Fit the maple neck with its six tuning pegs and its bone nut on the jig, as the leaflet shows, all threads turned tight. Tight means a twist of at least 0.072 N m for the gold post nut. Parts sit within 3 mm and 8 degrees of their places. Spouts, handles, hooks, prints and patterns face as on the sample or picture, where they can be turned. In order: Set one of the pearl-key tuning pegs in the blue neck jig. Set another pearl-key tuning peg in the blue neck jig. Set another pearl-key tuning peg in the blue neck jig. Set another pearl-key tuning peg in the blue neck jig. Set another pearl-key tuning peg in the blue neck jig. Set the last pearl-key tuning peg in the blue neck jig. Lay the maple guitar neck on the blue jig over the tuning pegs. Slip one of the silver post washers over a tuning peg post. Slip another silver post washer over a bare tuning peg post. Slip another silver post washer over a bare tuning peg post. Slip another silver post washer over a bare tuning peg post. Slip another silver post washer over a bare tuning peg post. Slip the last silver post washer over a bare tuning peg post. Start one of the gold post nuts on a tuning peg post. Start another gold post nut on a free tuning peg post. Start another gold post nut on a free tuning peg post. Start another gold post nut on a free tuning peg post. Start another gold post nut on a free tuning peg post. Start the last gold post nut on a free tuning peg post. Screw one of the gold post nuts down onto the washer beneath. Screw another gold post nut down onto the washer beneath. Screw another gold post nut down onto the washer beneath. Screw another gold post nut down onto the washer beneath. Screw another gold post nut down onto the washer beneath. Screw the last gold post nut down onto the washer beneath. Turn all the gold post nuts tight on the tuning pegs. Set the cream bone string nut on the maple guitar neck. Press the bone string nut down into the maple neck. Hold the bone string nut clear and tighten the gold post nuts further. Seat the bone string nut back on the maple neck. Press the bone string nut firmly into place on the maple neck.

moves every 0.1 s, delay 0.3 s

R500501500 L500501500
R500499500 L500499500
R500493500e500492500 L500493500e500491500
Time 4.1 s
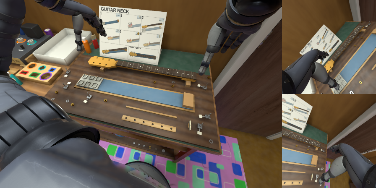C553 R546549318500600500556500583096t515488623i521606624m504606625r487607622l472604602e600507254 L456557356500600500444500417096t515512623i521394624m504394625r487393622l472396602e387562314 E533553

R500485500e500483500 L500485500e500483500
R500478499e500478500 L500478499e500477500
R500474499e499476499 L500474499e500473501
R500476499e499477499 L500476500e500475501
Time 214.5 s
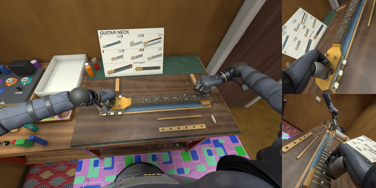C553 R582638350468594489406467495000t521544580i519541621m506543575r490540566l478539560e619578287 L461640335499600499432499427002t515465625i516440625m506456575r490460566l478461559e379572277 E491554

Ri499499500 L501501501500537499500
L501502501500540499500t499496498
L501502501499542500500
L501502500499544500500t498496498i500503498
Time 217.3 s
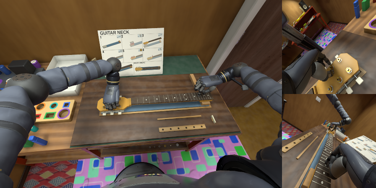C553 R582638350468594489406467495000t521544580i519540621m506543575r490540566l478539560e619578287 L461640335499600500499500600010t515470624i515436626m506456573r490460565l479461559e414569305 E491554

Ri499501500 L500501501500448500500
L501502500500450499500
Ri499502501 L500501500501452499500e464497472
L500501500501454500500
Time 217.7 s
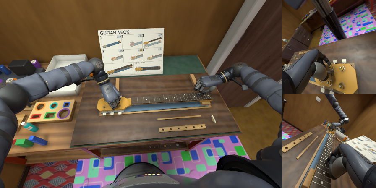C553 R582638350468594489406467495000t521544580i519540621m506543575r490540566l478539560e619578286 L461640335499600500422500563010t515471625i515436626m506457574r490460566l478461559e398571296 E491554

L500501501501457500500
L501502500500460499500
L500502500500462500500e485487487
Ri499502501 L500501500500464500500
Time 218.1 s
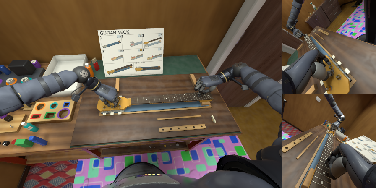C553 R582638350468594489406467495000t521544580i519540621m506543575r490540566l478539560e619578287 L461640336499600500400499507010t515471625i515436626m506457574r490460566l478461559e384569285 E491554

Ri499503501 L500502500500466500500e491504487
L501502500500465499500e494527481
Ri498504501 L500502501500462500500e499538480
L499501502500458500500
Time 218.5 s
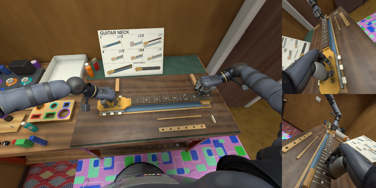C553 R582638350468594489406467495000t521544580i519540621m506543575r490540566l478539560e619578287 L460640335499600500411499454010t515471625i515436626m506457574r490460566l478461559e379567280 E491554

L499501502500454501500
L500502502501451501500
Ri499502501 L500502502501448501500
L500501501500446500500e535530517
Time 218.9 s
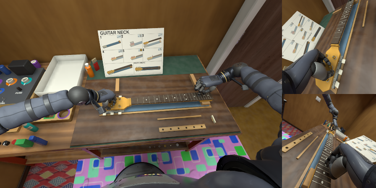C553 R582638350468594489406467495000t521544580i519541621m506543575r490540566l478539560e619578287 L460640335500600499458499409010t515471625i515436626m506457574r490460566l478461559e380581274 E491554

Ri499501501 L500501500500446501500e540523524
L501502500500452501500t500497499i500502499
Ri499501500 L501502500499462501500t500493498i501507498m500500499r500500499l500500499e534515517
Ri499501500 L500502500499476501500t500496500i501504500m499500500r500499500l501500500
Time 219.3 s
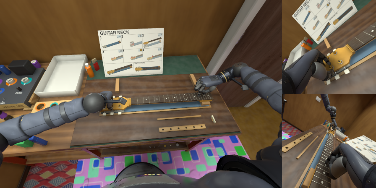C553 R582638350468594489406467495000t521544580i519541621m506543575r490540566l478539560e619578287 L460640335501600500525500403010t515471625i515436626m506457574r490460566l478461559e394593279 E491554

L500502501t500497501i500502501
L500502501499505501500t500501500i500499500l500500501
L500502501499517501500t500496498i500504498m500500499r500500499l500500499
Ri499500500 L500502501500530500500t501491496i501508496m501500497r500500497l500500497
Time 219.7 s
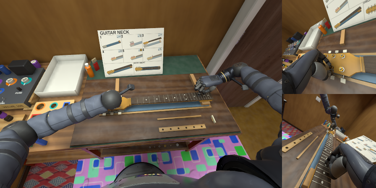C553 R582638350468594489406467495000t521544580i519541621m506543575r490540566l478539560e619578286 L460640335501600501566500425003t515466624i516440625m506457574r490460566l479461559e403598283 E491554

Ri500499500 L501502501500544500500t501490497i501508497e463477485
L500501500500551500500t501490497i502508497m500500497r500500497l501500497
L500501500500553500500i501508498m500500497r500500497
L501501501500552499500m500500497l501499498e469469486
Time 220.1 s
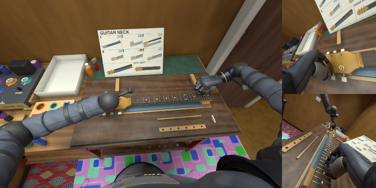C553 R582638350468594489406467495000t521544580i519540621m506543575r490540566l478539560e619578287 L460640336500600500530500405001t516465623i516442624m506456572r490459564l479461557e393592280 E491554

L501501501500551499500m500500497r500500497l500500498
L500501500499547499500t500490497i501509497m500500497l500500498
Ri499501500 L501502500499541499500m500500497r499500497l500500498e492468508
L501502501500537499500
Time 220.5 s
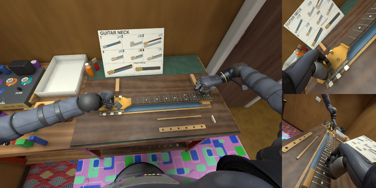C553 R582638350468594489406467495000t521544580i519539621m506543575r490540566l478539560e619578287 L461640335499600500464500407001t516465623i516442624m506456569r491460561l479460555e380580275 E491554

L500501501500535499500m500500497r500499498l500499498
L500501501500534500500
L501501501500535500500
L501501501500538500500m500499499r499499499l500499499
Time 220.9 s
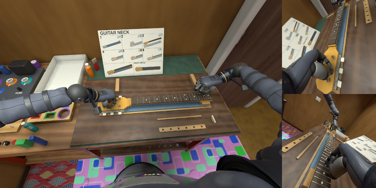C553 R582638350468594489406467495000t521544580i519540621m506543575r490540566l478539560e619578287 L461640335500600500418500443001t515465623i516442624m507456566r490460558l479460552e379568279 E491554

L501501501499541499500
L501501500499543500500
Ri500499500 L501501500500545500500r500498499
L501501500500548500500e532502528
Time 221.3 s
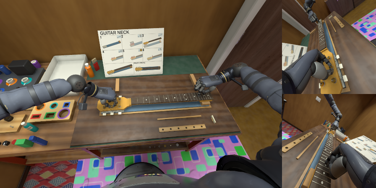C553 R582638350468594489406467495000t521544580i519540621m506543575r490540566l478539560e619578287 L460640335499600500400500493001t516465624i516442624m507455563r490458557l478459551e384570284 E491554

L501501500500550500500
L501501500500552501500
L501501500499553501500e543493528
Ri500501500 L501501500499554501500e542488525
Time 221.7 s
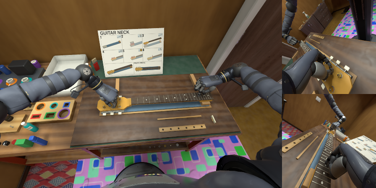C553 R582638350468594489406467495000t521544580i519539621m506543575r490540566l478539560e619578287 L461640335501600501418500557002t516465624i516442624m507455563r490457556l478458550e397572295 E491554

Ri499501500 L501501500500555501500
L501501500500555501500e534491516
L501501500500547501500
L500501500500536501500t499491497
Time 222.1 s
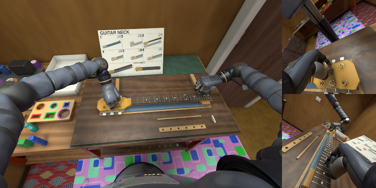C553 R582638350468594489406467495000t521544580i519540621m506543575r490540566l478539560e619578286 L461640335501600500481500598002t516465624i516442624m507455563r490457556l478458550e414569304 E491554

L500501500500521501500t500496499i501504499
Lt500501500i500499500
Lt500502500i500498500
Ri500499500 Lt500502500i500498500
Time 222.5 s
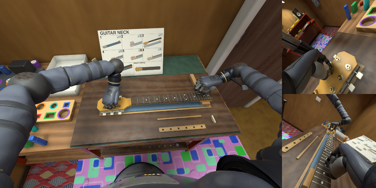C553 R582638350468594489406467495000t521544580i519540621m506543575r490540566l478539560e619578287 L460640335501600500541500591002t516465624i516442624m507455563r490457556l478458550e421567307 E491554

hold
hold
L501501501500489500500t500502500m500500502r500501502l500501501
L501501501500476500500t499502500i499498500m500499504r500504504l500501503e492501497
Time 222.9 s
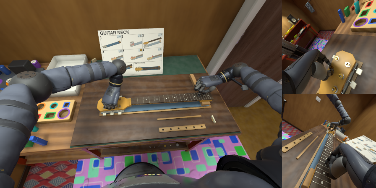C553 R582638350468594489406467495000t521544580i519540621m506543575r490540566l478539560e619578287 L461640335500600500544500590005t516467624i516440625m507455563r490457556l478458550e421567307 E491554

Ri499500500 L500501501500462500500t499502500i499497500m500501507r500501505l501502506
Ri499501500 L499501501500452501500m500501504r500501503
L499502500500447500500t500501501i500499501m500502505r500499504e467507485
Ri499501500 L500502500500446500500m500501504r500499503l500500502
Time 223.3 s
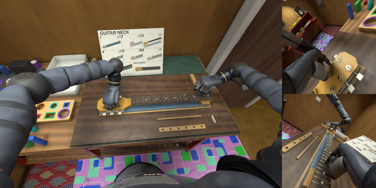C553 R582638350468594489406467495000t521544580i519540621m506543575r490540566l478539560e619578287 L461640335500600500513500599008t515469624i515437625m507455567r490459559l478460554e418568306 E491554

L500501501500447500500r500500503
L500501501500448500500m499500502l500500502e459502474
L500502501501450499500
L500502500501451499500i499500500m500499501r500501501e462497471
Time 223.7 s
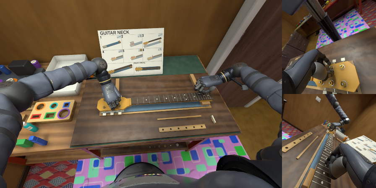C553 R582638350468594489406467495000t521544580i519540621m506543575r490540566l478539560e619578287 L461640335499600500439500579009t515470625i515436626m507457573r490458564l478460557e403571299 E491554

L500502500500454500500
L500502501500457500500i499499500r500501501
Ri499500500 L500502501501460500500r500500501
L500502500501462500500i500498500e483487485
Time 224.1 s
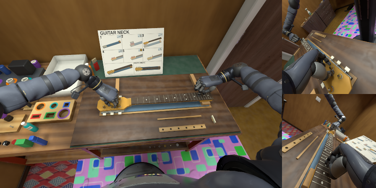C553 R582638350468594489406467495000t521544580i519540621m506543575r490540566l478539560e619578287 L461640336499600500401499511009t515470625i515437626m507456574r490460565l478461559e388569288 E491554

Ri500499500 L500502500500464500500
L500502500500466499500e491499489
L501502500500466500500e493521483
L501502500500464500500i499499500e498537480
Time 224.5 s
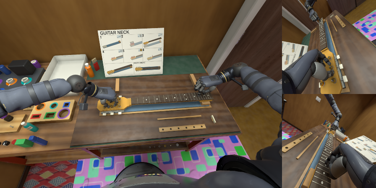C553 R582638350468594489406467495000t521544580i519540621m506543575r490540566l478539560e619578287 L461640336499600500407499463009t515470625i515436625m507456574r490460566l478461559e380565282 E491554

Ri500501500 L499502501500459500500
L498502502500455500500
L500502502500451501500
L500502502500448501500
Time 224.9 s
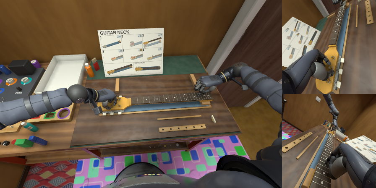C553 R582638350468594489406467495000t521544580i519540621m506543575r490540566l478539560e619578287 L461640335500600500439500421010t515470625i515436625m507456574r490460566l478461559e379576274 E491554

L500502501500447501500
L500502501500446501500l500500501e538525522
L500502500500449501500t500494499i501505500
Ri499500500 L500502500500459502500e536516518
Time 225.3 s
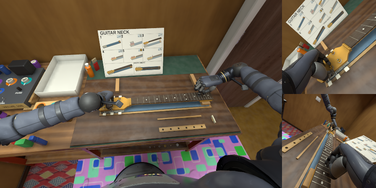C553 R582638350468594489406467495000t521544580i519540621m506543575r490540566l478539560e619578287 L460640335501600500509500400010t515470625i515436625m507456574r490460566l478461559e388590276 E491554

Ri500499500 L501502499499471501500i501505500
L501502500499486501500i500503499
L500502501499500501500t501493498i501506498m500500498r500500498l501500498
L500502501499514501500t501489496i501510496m500500497r500500497
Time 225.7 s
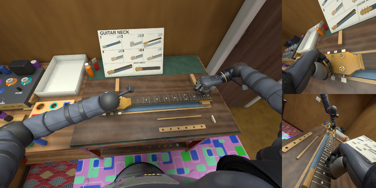C553 R582638350468594489406467495000t521544580i519540621m506543575r490540566l478539560e619578287 L460640335501600501564500423003t515466624i516440625m507456574r490460566l478461560e402597283 E491554

L500502500500526500500t501489496m500500497r500500497l501500497
L500502501500540500500t501489497i502510497m500500497r500500497e465479488
Ri499500500 L500502501499549500500m500500497r500500497l500500498
L500502501499553500500m500500497r500500497l500500498
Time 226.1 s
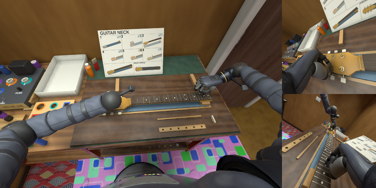C553 R582638350468594489406467495000t521544580i519540621m506543575r490540566l478539560e619578287 L460640335500600500544500410001t515464623i516442624m507456571r490460563l479460557e398595282 E491554

Ri499501500 L500502501500553499500t500488496i501509497m500500497r500500497l500500498e467468484
Ri499502500 L501503500500551499500
Ri499502501 L501503500499548499500m500500497r500499497l500499498
L501503500499543499500e491469506
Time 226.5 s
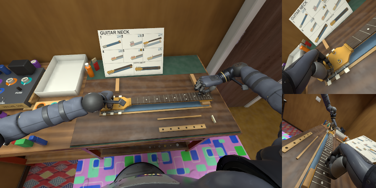C553 R582638350468594489406467495000t521544580i519540621m506543575r490540566l478539560e619578287 L460640336499600500478500402001t516465624i516442625m507456568r490460560l479460555e383583276 E491554

Ri499501501 L500503501499538499500m500500497l500499498
L500503501500535499500
L500503501500534500500m500499498r499499499l500499499
Ri499502501 L501503501499534500500
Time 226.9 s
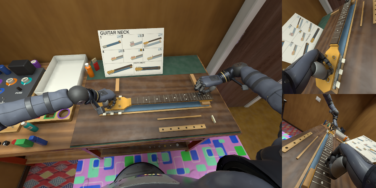C553 R582638350468594489406467495000t521544580i519540621m506543575r490540566l478539560e619578287 L460640335499600500424499435001t515465624i516442625m507456565r490459557l478459552e378570277 E491554

L501502501499537500500
Ri499503501 L501502500499540500500r500498499l500500499
L501502500499543500500
Ri499504501 L501502500499545500500e527506525
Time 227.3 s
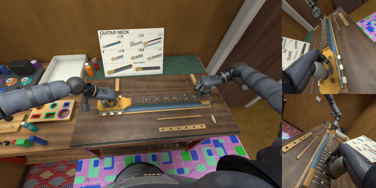C553 R582638350468594489406467495000t521544580i519540621m506543575r490540566l478539560e619578287 L460640336499600501402499481001t516464624i516442625m507455563r490458556l478458551e381569282 E491554

L502502500499547500500
L501502500499549500500
L501502500499551500500e540499529
L501502500499553501500
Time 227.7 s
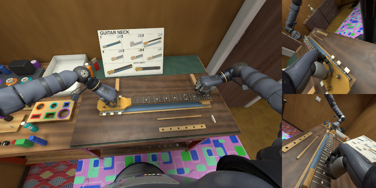C553 R582638350468594489406467495000t521544580i519541621m506543575r490540566l478539560e619578287 L461640335500600501410500544001t516464624i516442625m507455563r490457556l478458551e392572291 E491554

Ri499502501 L501502500500554501500e543488528
L501502500500554501500
Ri499501501 L501502500500555501500
L501502500500550501500e528492512
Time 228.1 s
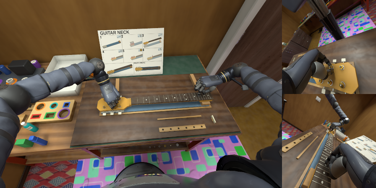C553 R582638350468594489406467495000t521544580i519541621m506543575r490540566l478539560e619578287 L461640335501600501475500597001t516464624i516442625m507455563r490457556l478458551e409570302 E491554

Ri499500500 L500502500500539502500
L500502500500526502500t499494498i501505498
L500501500500512501500t500499500i500501500
Lt500501500i500499500
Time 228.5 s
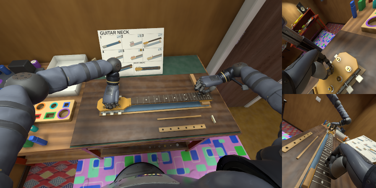C553 R582638350468594489406467495000t521544580i519541621m506543575r490540566l478539560e619578287 L460640335501600500534499594001t516464624i516442625m507455563r490457556l478458551e420566307 E491554

Lt500502500i500497500
Lt500503500i500497500
Ri499500500
Lm500500501
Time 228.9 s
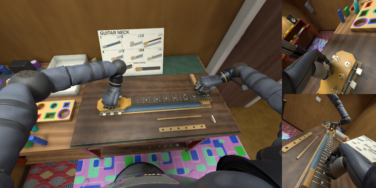C553 R582638350468594489406467495000t521544580i519540621m506543575r490540566l478539560e619578287 L461640335500600500544500590004t516467624i516440625m507455563r490457556l478458551e421566308 E491554

Ri500499500 L501502501500494500500r500501501l500500501
L501501501500484500500
L500501501500471500500r500500501
L500502500500458500500t500501500i500499500m500500502r500501502l500500501e480506492
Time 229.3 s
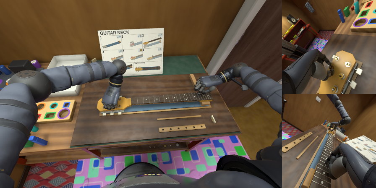C553 R582638350468594489406467495000t521544580i519540621m506543575r490540566l478539560e619578287 L461640335500600500541500591007t516469624i516438625m507455563r490457556l478458551e421566308 E491554

Ri500501500 L500502500500449500500t499501500i499499500m500502506r500501504l501502504
L499501501500446500500t499502500i499499500l501502504e465505484
Ri499501500 L499502501500446499500m500501505r500500503l501501503
L500502501500446499500t500501500i500499500r500500502l501501502
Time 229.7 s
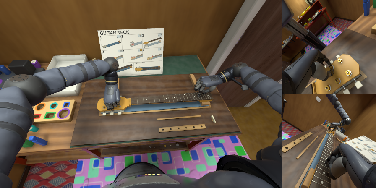C553 R582638350468594489406467495000t521544580i519540621m506543575r490540566l478539560e619578287 L461640335499600501485499599008t516469624i516437625m507455566r490458559l478459553e413569304 E491554

L500502500500448500500m499500502r500500502l500500502e459501473
L500502501500450500500m499500502r500500502l500500502
L500502501501452499500
L500502501501454499500r500501501e470494474
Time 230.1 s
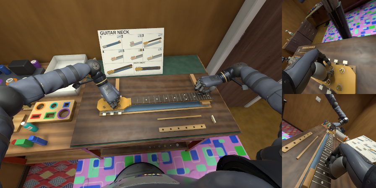C553 R582638350468594489406467495000t521544580i519540621m506543575r490540566l478539560e619578287 L461640335499600500414499551009t515470624i516437625m506457571r490458562l478461557e397570295 E491554

Ri499500500 L500502500500457500500i499499501r500501501
Ri500499500 L501502501500461500500
L500502501500464500500
L500502501500466500500
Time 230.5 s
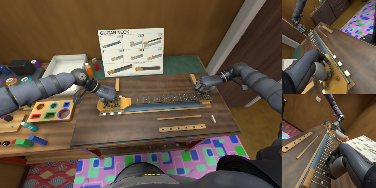C553 R582638350468594489406467495000t521544580i519540621m506543575r490540566l478539560e619578287 L461640336499600500400499495009t515470624i516437625m506457572r490459564l478461558e384568285 E491554

L500503500500468500500i499499500
Ri500501500 L500503500500468500500
L500503500500467500500
L499503502500465501500i499498500
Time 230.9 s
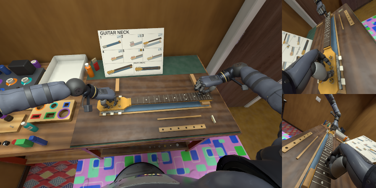C553 R582638350468594489406467495000t521544580i519540621m506543575r490540566l478539560e619578287 L461640335500600500418500443009t515471624i515437626m506457572r490459564l478461558e379564281 E491554

L499502502500459501500
L500502502500452501500
L500502502500448501500
L500502501500446501500i500499500
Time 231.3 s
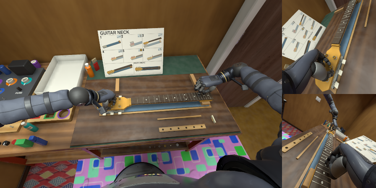C553 R582638350468594489406467495000t521544580i519540621m506543575r490540566l478539560e619578287 L461640335500600500453500412009t515471624i515436625m506457572r490459564l478461558e379573277 E491554

Ri499500500 L499502500500445501500i500501500e538529521
Ri500499500 L500502500500447501500t500496500i500504500m500500502r500501502l501500502
L500502500499456502500i500505500
L501502499499468502500t500496500i501505500e530515513
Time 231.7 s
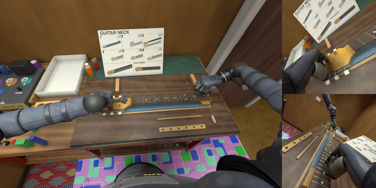C553 R582638350468594489406467495000t521544580i519540621m506543575r490540566l478539560e619578287 L460640335501600500528500404010t515471624i515436625m506457572r490459564l478461558e391586282 E491554

L500503499499483501500t500499500i500502500
L500503500499497501500t500495498i501506498m500500499r500499499l500500499
L500503500499511501500t501490497i502511496m500500497r500500497l500500497
Ri499500500 L500502501499524500500t501488497i502512496
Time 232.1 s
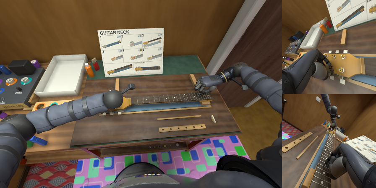C553 R582638350468594489406467495000t521544580i519540621m506543575r490540566l478539560e619578287 L460640335500600501569500428003t515467624i516440626m506457574r490460566l479461560e402593287 E491554

L500502501499538500500t501489497m500500497r500500497l501500497e468480488
Ri499501500 L500502501500548500500m500500497r500500497
L500502500500553499500m500500497r500500497l501499498
Ri499501500 L500503500499554499500m500500497r500500497l500500498e466470481
